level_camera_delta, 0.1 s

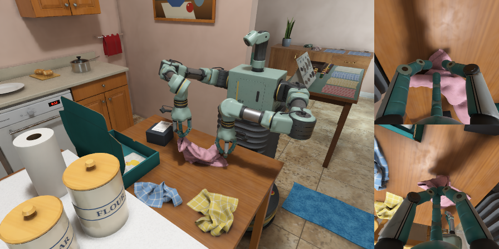R -33 550 871, 0 100 0, 74 0 68, 0, tips 0 -6 148, 8 4 148, -5 3 145. L 175 643 848, 0 100 0, -13 0 -99, 23, tips 0 21 146, 16 -10 145, -16 -10 145. Base. Camera 710, -1 50 87, 100 1 0

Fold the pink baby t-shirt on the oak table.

R500500500500500500546t500532476i462478461m532482470 L489504494500500500505t500501500i502499501m498499501 B500500500
